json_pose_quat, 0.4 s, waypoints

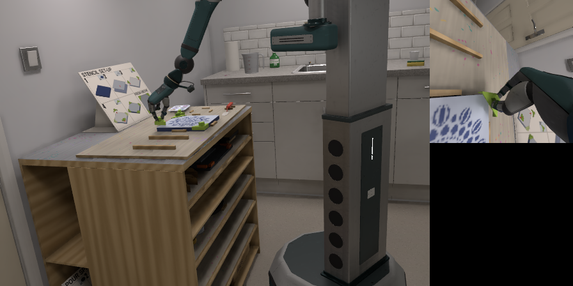R 469 502 921, 38 -9 -92, 18 98 -3, 2, tips 16 33 124, 16 56 126, 6 44 64. Base. Camera -869 1216 1227, 77 -57 -28, -61 -79 -9
{"arm": {"position": [0.469, 0.502, 0.921], "rotation": [0.196, 0.088, 0.976, -0.031], "gripper": 0.002, "thumb": [0.016, 0.033, 0.124], "index": [0.016, 0.056, 0.126], "middle": [0.006, 0.044, 0.064]}, "base": [0.000, 0.000, 0.000]}

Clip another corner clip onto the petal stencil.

{"arm": {"position": [0.467, 0.506, 0.917], "rotation": [0.197, 0.088, 0.976, -0.028], "gripper": 0.000, "thumb": [0.017, 0.037, 0.123], "index": [0.017, 0.052, 0.125], "middle": [0.006, 0.045, 0.066]}}
